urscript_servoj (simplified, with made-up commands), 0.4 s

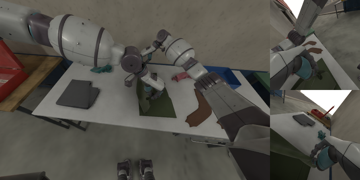R joints 73 30 -44 70 83 -80 -56, 820 -165 956, 0 0 -100, 18 98 0, 0, tips 25 55 150, 39 71 155, 7 66 153. L joints 120 26 -114 124 98 -32 -12, 422 -133 1040, -1 -1 -100, 21 98 -1, 0, tips 15 -54 151, 30 -62 152, 9 -71 158. Torso joints 521. Base. Head -6 54. Camera 157 -7 1485, 58 -6 -81, -10 -100 0
right: servoj([1.2662, 0.5260, -0.7745, 1.2135, 1.4489, -1.3962, -0.9711])
right: rq_move(255)
right: set_thumb([0.025, 0.055, 0.150])
right: set_index([0.039, 0.071, 0.155])
right: set_middle([0.007, 0.066, 0.153])
left: servoj([2.1013, 0.4487, -1.9854, 2.1696, 1.7188, -0.5510, -0.2045])
left: rq_move(255)
left: set_thumb([0.015, -0.054, 0.151])
left: set_index([0.030, -0.062, 0.152])
left: set_middle([0.009, -0.071, 0.158])
set_torso([0.521])
set_base([0.000, 0.000, 0.0000])
set_head([-0.0996, 0.9507])

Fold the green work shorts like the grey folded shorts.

right: servoj([1.2424, 0.5598, -0.7601, 1.2088, 1.4693, -1.4028, -1.0239])
right: set_thumb([0.026, 0.081, 0.137])
right: set_index([0.029, 0.047, 0.144])
right: set_middle([0.007, 0.057, 0.149])
left: servoj([2.0879, 0.3210, -2.0072, 2.1186, 1.6242, -0.4979, -0.0807])
left: set_thumb([0.026, -0.085, 0.136])
left: set_index([0.029, -0.045, 0.144])
left: set_middle([0.007, -0.051, 0.147])
set_head([-0.0973, 0.9491])
